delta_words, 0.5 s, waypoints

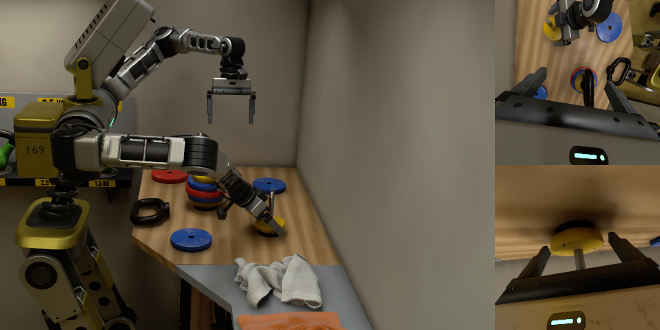R 109 784 1659, 59 74 31, -47 0 88, 110. L -21 504 1761, 3 98 -21, -99 0 -15, 110. Base. Camera 813, 2 34 94, 100 -6 0

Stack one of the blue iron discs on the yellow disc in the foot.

R left 6 up 68 near 29 L right 43 down 59 away 74 tipnear 2 ccw 15 tipright 4 close 12 B500500500
